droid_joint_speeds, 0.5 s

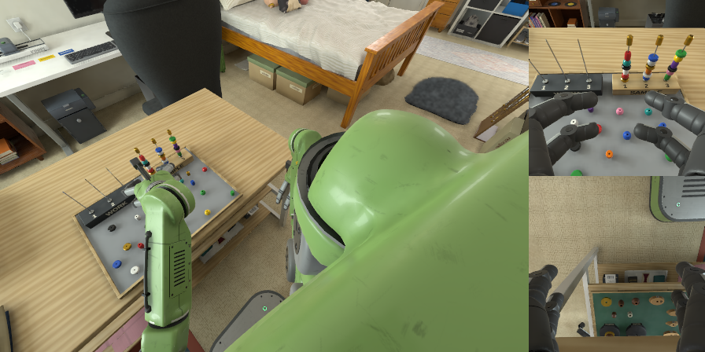R joints 51 -33 65 81 118 150 -22, 286 -450 -5, 0 0 -100, 1 100 0, 126, tips 18 -74 147, 18 74 147, -18 74 147, -18 -74 147. L joints -46 -14 64 73 118 92 -82, 559 -95 173, 83 -6 -56, -7 -100 0, 47, tips 18 36 138, 18 -27 131, -18 -27 131, -18 27 131. Torso joints 637. Base. Camera 81 -56 675, 40 -44 -81, -74 -68 0

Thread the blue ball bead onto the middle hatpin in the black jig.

[0.00, 0.00, 0.00, 0.00, 0.00, 0.00, 0.00, 0.00, 0.000, 0.000, 0.000, 0.000, 0.000, 0.000, 0.000, 0.000, 0.000, 0.000, 0.000, 0.000, 0.02, 0.05, -0.20, -0.05, 0.13, -0.33, 0.18, 0.74, 0.000, -0.018, -0.002, 0.000, 0.008, 0.001, 0.000, 0.008, 0.001, 0.000, -0.008, 0.001, 0.000, 0.000, 0.000, 0.000]
